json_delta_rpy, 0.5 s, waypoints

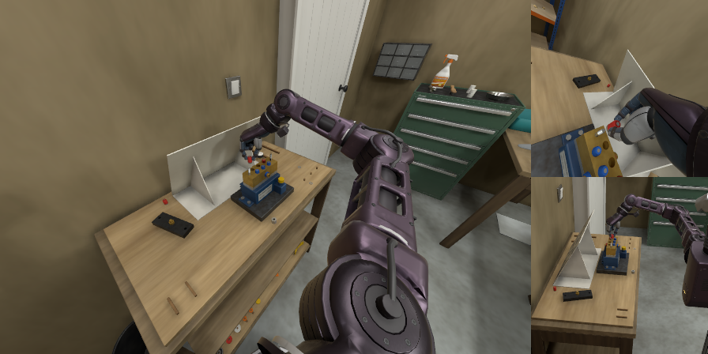R 463 -405 235, 7 5 -100, 81 59 9, 3, tips 13 28 105, 13 52 106, 5 37 56, -9 34 50, -18 34 45. Base. Head -49 39. Camera 106 -69 551, 50 -58 -63, -76 -65 0

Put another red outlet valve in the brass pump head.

{"arm": {"position": {"x": 16.3, "y": -28.2, "z": -30.0}, "rotation": {"roll": 0.5, "pitch": -1.5, "yaw": 13.4}, "grip": 0.00, "thumb": {"thumb_x": 0.8, "thumb_y": 7.7, "thumb_z": -1.9}, "index": {"index_x": 0.9, "index_y": -6.8, "index_z": -1.9}, "middle": {"middle_x": -0.1, "middle_y": 0.0, "middle_z": -0.2}, "ring": {"ring_x": -0.2, "ring_y": 0.2, "ring_z": -0.1}, "little": {"little_x": 0.3, "little_y": 0.0, "little_z": -0.2}}}
